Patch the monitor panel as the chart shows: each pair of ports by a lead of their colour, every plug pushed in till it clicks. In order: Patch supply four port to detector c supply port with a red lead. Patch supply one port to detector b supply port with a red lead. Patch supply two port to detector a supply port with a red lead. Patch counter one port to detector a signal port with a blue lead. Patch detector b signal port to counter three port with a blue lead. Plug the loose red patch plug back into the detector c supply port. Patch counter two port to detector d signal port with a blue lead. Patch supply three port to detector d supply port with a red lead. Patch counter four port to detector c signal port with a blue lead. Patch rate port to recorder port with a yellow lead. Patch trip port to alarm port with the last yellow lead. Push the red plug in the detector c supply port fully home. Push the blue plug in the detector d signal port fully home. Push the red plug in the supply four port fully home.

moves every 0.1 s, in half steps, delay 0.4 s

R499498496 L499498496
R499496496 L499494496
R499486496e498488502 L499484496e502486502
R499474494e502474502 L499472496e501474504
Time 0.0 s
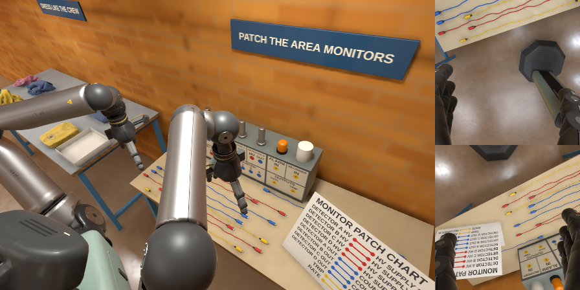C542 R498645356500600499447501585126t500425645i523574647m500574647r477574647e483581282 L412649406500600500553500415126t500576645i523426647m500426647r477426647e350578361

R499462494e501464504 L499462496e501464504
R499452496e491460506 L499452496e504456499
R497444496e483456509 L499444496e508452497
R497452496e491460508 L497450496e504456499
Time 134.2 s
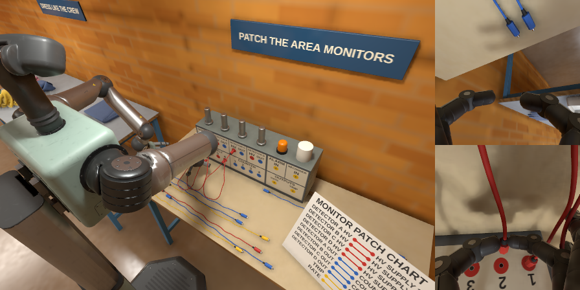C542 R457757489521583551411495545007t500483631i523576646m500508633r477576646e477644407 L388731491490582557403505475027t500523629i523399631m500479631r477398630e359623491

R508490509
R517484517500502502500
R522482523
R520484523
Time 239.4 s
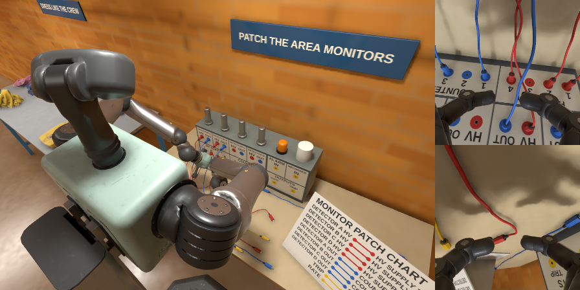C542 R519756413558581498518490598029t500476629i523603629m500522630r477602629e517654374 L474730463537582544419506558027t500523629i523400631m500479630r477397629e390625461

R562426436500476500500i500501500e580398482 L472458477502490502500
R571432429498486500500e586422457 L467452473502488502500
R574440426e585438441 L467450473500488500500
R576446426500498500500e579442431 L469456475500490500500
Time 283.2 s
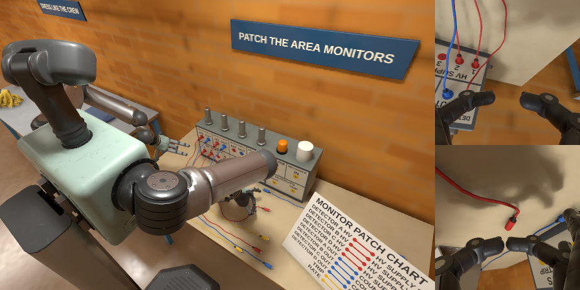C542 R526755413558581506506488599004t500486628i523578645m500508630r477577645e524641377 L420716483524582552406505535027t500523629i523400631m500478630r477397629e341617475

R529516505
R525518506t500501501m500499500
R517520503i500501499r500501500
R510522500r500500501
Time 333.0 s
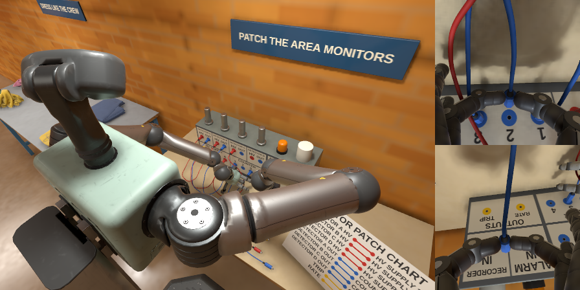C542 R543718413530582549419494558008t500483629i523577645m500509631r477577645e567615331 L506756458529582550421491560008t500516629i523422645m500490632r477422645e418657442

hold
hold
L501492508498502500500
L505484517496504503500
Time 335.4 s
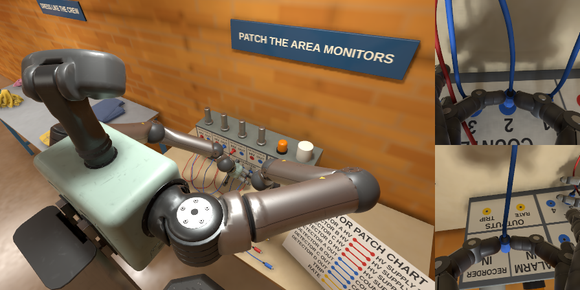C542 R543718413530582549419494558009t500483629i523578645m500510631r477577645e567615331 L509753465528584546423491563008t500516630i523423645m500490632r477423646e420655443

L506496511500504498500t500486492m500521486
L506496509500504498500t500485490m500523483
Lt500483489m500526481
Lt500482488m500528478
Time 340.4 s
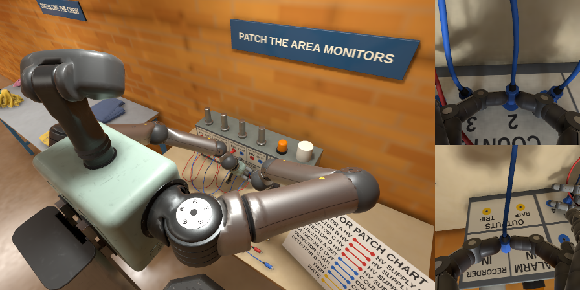C542 R543718413530582549419494558009t500484629i523578645m500510632r477577645e567615331 L513753468528584547423491563008t500518630i523409638m500492631r477408637e424655441

L489500486m500490502r500494495
L489502484t500501500m500491502
L490502488
L492502491m500496501
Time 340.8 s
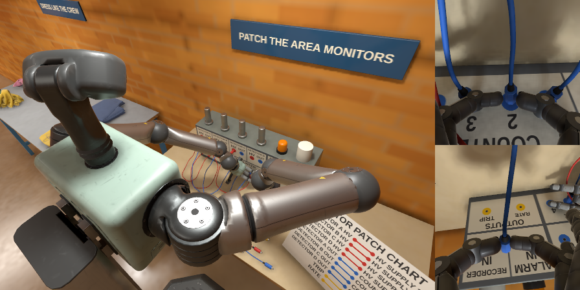C542 R543718413530582549419494558009t500484629i523578645m500510632r477577645e567615331 L513753467528584547422491562016t500519629i523401633m500486629r477402634e424654441

hold
Lm500499501
hold
Lt500499500
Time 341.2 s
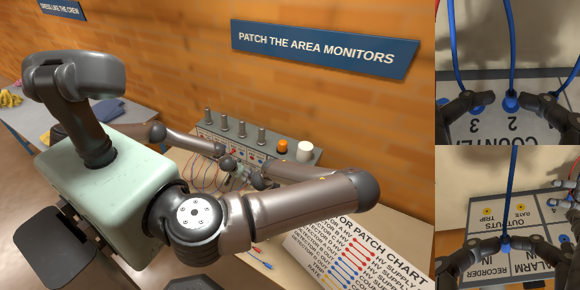C542 R543718413530582549419494558009t500484629i523578645m500510632r477577645e567615331 L511753465528584547422491562025t500521629i523402633m500478631r477397629e422655442

L498502498t500496500m500504500
L497504496m500506499
Lt500496500
Lt500502500m500505500
Lm500505500
Lm500505500
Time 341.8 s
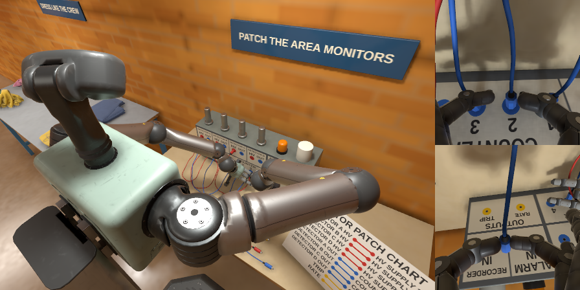C542 R543718413530582549419494558009t500484629i523578645m500510632r477577645e567615331 L511753464528584547422491562024t500520629i523402633m500478631r477397629e422655442

Lm500505500
Lm500505500
Lm500505500
Lm500505500
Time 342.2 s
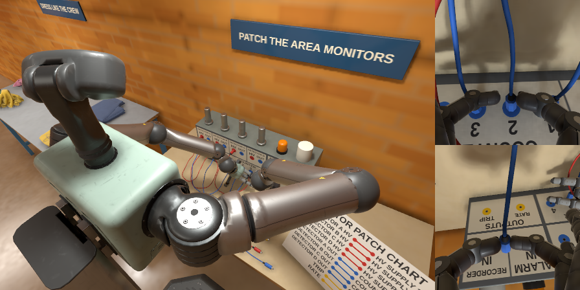C542 R543718413530582549419494558009t500484629i523578645m500510632r477577645e567615331 L511754464528584547422491562017t500520629i523402633m500485631r477397629e422655442

Lm500505500
Lm500505500
Lm500505500
Lt500497499m500501499
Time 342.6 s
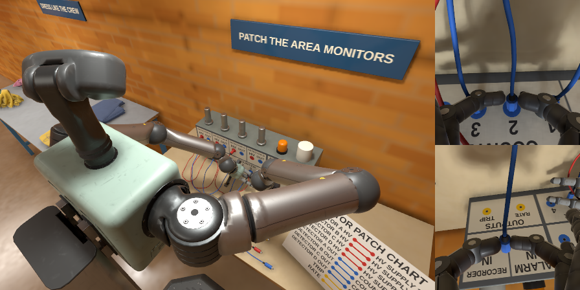C542 R543718413530582549419494558009t500484629i523578645m500510632r477577645e567615331 L511754464528584547422491562012t500521629i523402633m500491631r477397629e422655442

Lt500494498i500497497m500504497r500501501
Lt500490497i500499499m500509494r500504503
Lt500485493i500501501m500518487r500506505
Lt500480488i500502502m500526478r500506505
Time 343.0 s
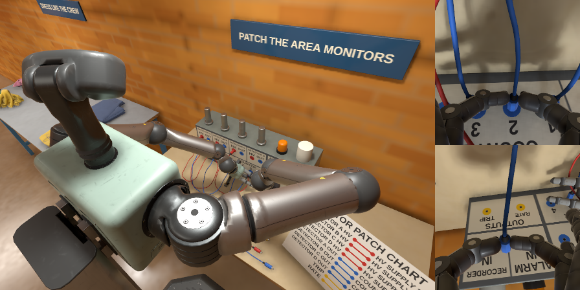C542 R543718413530582549419494558009t500484629i523578645m500510632r477577645e567615331 L511754464528584547422491562009t500521629i523402633m500495631r477397629e422655441

Lt500478486i500504503m500529474r500506505
Li500505504m500530473r500506505
L500498502i500505503r500507505
L503494506t500478485i500504503
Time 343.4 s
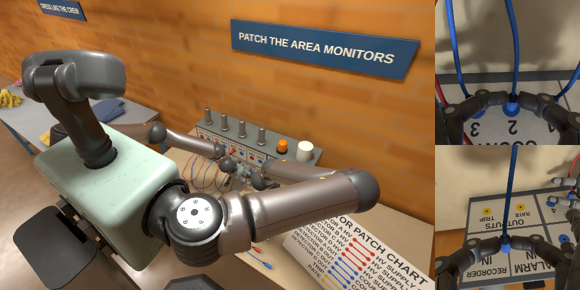C542 R543718413530582549419494558009t500484629i523578645m500510632r477577645e567615331 L511754464528584547422491562008t500520630i523404635m500494632r477401632e422655442

L506494511t500477485
L509494515m500531473r500504502
L511494518
L513494518r500504502
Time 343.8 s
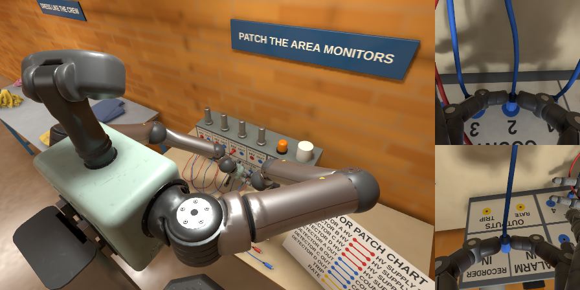C542 R543718413530582549419494558009t500484629i523578645m500510632r477577645e567615331 L510754464528584547422491562008t500519630i523408638m500494632r477408638e422655442

L514494520t500477484r500505503
L514494520
L512496520r500504502
hold
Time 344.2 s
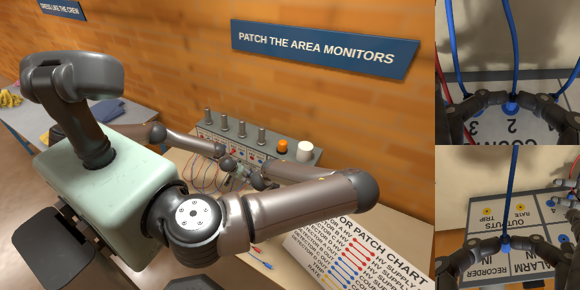C542 R543718413530582549419494558009t500484629i523578645m500510632r477577645e567615331 L511753465528584547422491562007t500519631i523411640m500494632r477413641e423655441

hold
L503498508t500479486m500529475r500499499
L498498498t500486492i500496497m500516487r500490495
L495500497t500497497i500489491m500496496r500485491
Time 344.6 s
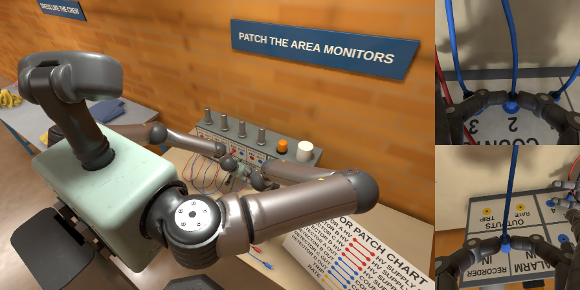C542 R543718413530582549419494558009t500484629i523578645m500510632r477577645e567615331 L512753466527584547422491562008t500519630i523411640m500494632r477418644e423655441

L495500497t500502498m500487498r500487491
R495496497 L495498493i500490492m500486499r500492494
L494498489t500504500r500494495
L493500493t500502500i500494495m500493500
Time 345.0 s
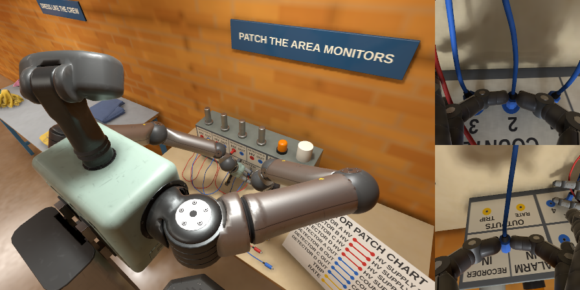C542 R543719413530582549419494558009t500484629i523578645m500510632r477577645e567615331 L512753466528584547422491562008t500519631i523411640m500494632r477417643e423655441

hold
Li500496496m500497501r500496496
hold
L497496496t500501500i500497497m500496501r500497497
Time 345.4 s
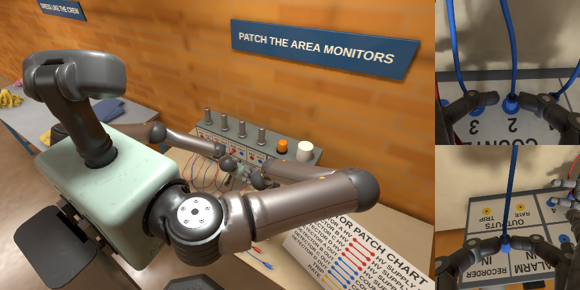C542 R543718413530582549419494558009t500484629i523578645m500510632r477577645e567615331 L511753465528584547422491562021t500520629i523403634m500482630r477405636e422655442

L495484493i500496496
L489472486i500496496r500496497
L479462473r500495496
L471458462m500500501r500493494e474492517
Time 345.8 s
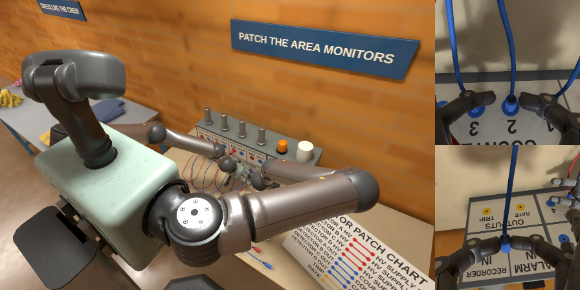C542 R543718413530582549419494558009t500484629i523578645m500510632r477577645e567615331 L511754464528584547422491562025t500522628i523400632m500479630r477404635e421655442

L463458454r500494494e474496513
L460458448m500502500r500493493e471502509
L458460446r500495495
L462460448m500502499r500497498
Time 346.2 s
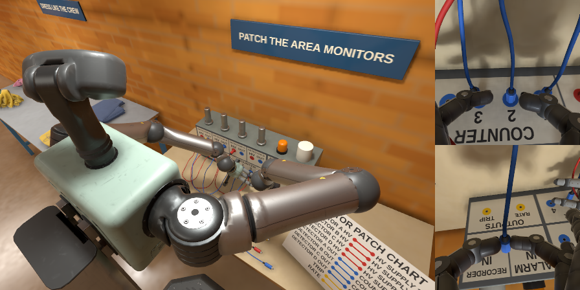C542 R543718413530582549419494558009t500484628i523578645m500510632r477577645e567615331 L508748461528584547422491562029t500522628i523400632m500476631r477403634e418654444

L471470460
L479480473r500497498
L489490486m500501500r500499499
L495496495
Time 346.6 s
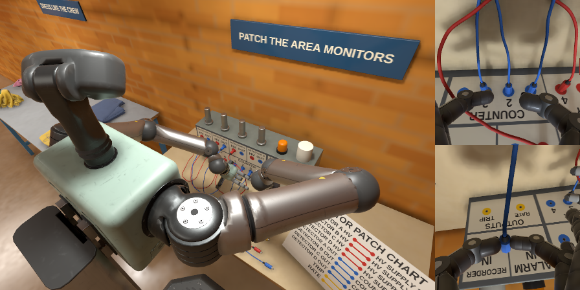C542 R543718413530582549419494558009t500484628i523578645m500510632r477577645e567615331 L500739450528584547422491563028t500523628i523401632m500477631r477400631e410655447

hold
Lr500498498
hold
hold
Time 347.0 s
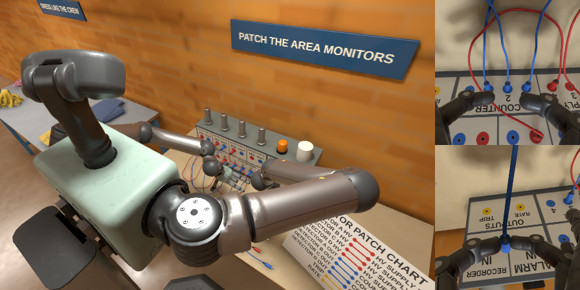C542 R543718413530582549419494558009t500484628i523578645m500510632r477577645e567615331 L496735444528584547422491562027t500523628i523401632m500478631r477397629e407657446

L500498498
L499498496
hold
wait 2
R490498504 L487484504500494498500
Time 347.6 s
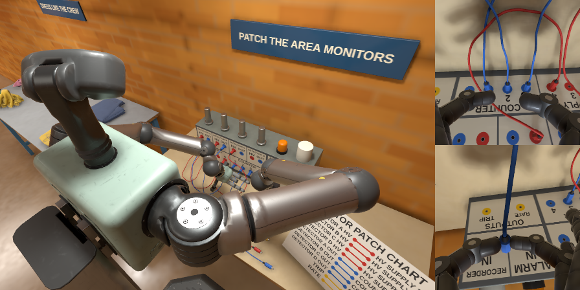C542 R543718413530582549419494558009t500484628i523578645m500510632r477577645e567615331 L496735444528584547422491562026t500523629i523401632m500479631r477399631e408658445

R483500509 L473472509500488498500
R476502516500498498500 L450464515500480498500
R470502524 L436462517499474496500e486500502
R470500524 L434472520499476496500e509442539
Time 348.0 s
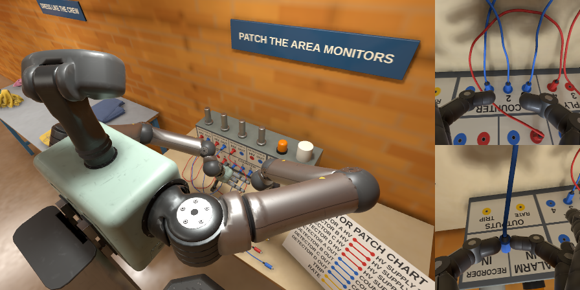C542 R543718413530582549419494558009t500484628i523578645m500510632r477577645e567615331 L496735444528584547422491562026t500523629i523401632m500479631r477399631e408658445

R473500521 L443484522500480498500e518412554
R475502519 L443492522500480500500e513420542
R473500519 L440494519500478500500e505436532
R462502527500498500500 L425498523500474498500e489446528
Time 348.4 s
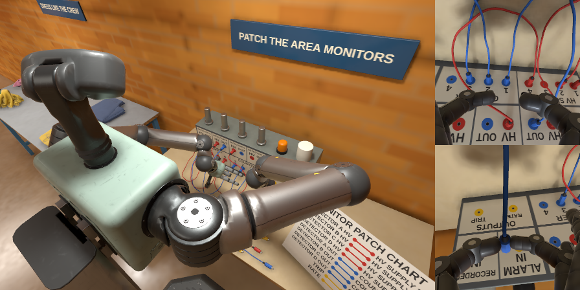C542 R538719417530582549418495558009t500484628i523578645m500510632r477577645e565616336 L485727447523583550413495550026t500523629i523401632m500479631r477399631e403660445

R450504537 L406504531499470496500e472446527
R447506544500498500500 L394508535501468496500e466444528
R451508547 L392508535501466496500e468446524
R465514543500498500500 L394508535499466496500e467444520
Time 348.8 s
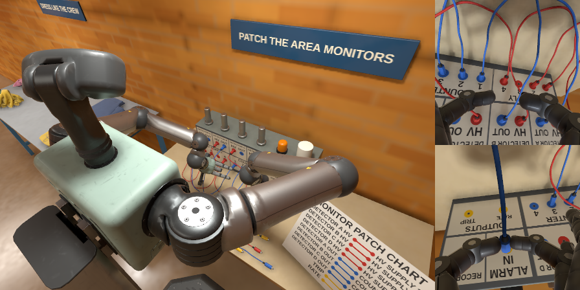C542 R533720422530582549418495558009t500484628i523578645m500510632r477577645e562618343 L473726452517583553407496536026t500523628i523401632m500479631r477399631e405644454

R481516540 L396506534501468496500e462448517
R498518537 L396506532501468496500e447466509
R507518531 L400506530501468496500e432486504
R510518525 L406506529501470496500
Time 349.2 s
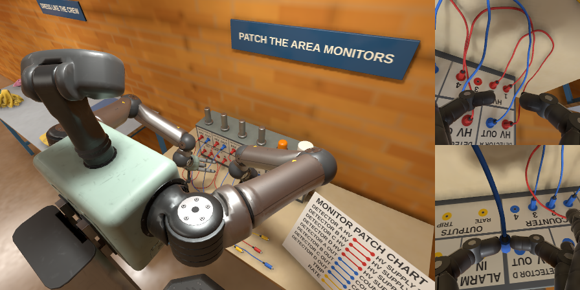C542 R522722432529582550418495556009t500484628i523578645m500510632r477577645e555622354 L450728460507583556401500513026t500523628i523401632m500479631r477399631e398632460

R512516520 L415506525502474498500
R511512514 L436504517502480498500
R510508508 L461502509502488498500
L482500503500494500500
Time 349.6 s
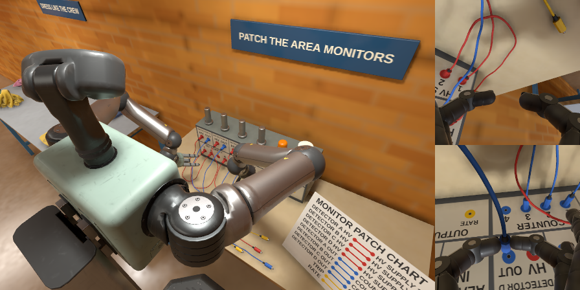C542 R522726440529582550417495556009t500484628i523578645m500510632r477577645e550625360 L428730467496582557401504489026t500523628i523401632m500479631r477399631e386624462

hold
R502498498
hold
hold
